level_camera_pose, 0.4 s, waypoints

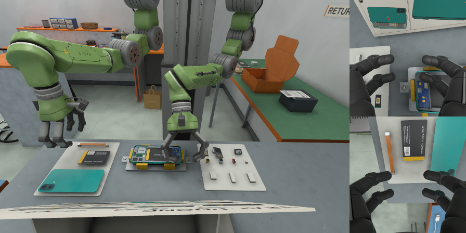R -319 357 389, 0 100 0, 0 0 -100, 52, tips 18 -34 133, 18 34 133, -18 34 133, -18 -34 133. L 44 392 331, 10 79 -61, -99 15 3, 44, tips 18 30 131, 18 -30 131, -18 -30 131, -18 30 132. Base. Camera 440, 2 57 82, 100 -3 0
R420589347500600500500500400052t500500500i500500500m500500500r500500500 L511598333510579439401515503044t500500500i500500500m500500500r500500500 B500500500

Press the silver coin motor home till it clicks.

R420589347500600500500500400053t500500501i500501500m500501500r500499500 L517595333513577438402517501021t500487500i500512500m500512500r500495499 B501500499
